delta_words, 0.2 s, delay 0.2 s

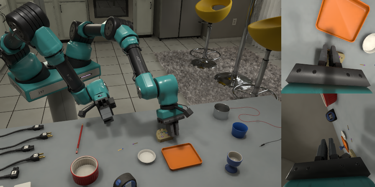R -123 558 710, 33 13 -94, 17 97 19, 8. L 135 614 695, 18 91 -36, -90 0 -45, 9. Camera 1451, 0 53 85, 100 -1 0

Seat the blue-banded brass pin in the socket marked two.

R right 0 cw 1 tipright 1 open 1 L up 2 tipaway 0 open 7
